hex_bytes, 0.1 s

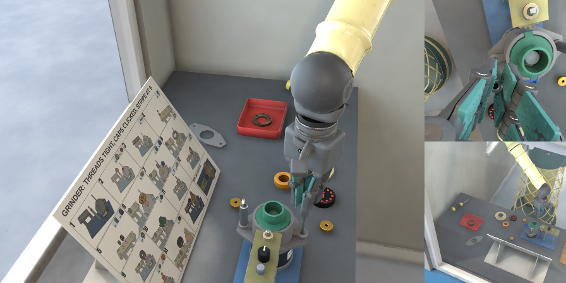R 140 568 544, 0 100 0, -72 0 70, 9. Base. Camera 760, -3 63 78, 100 5 0

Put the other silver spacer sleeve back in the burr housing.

7FB8038A0800800800FF4800800800
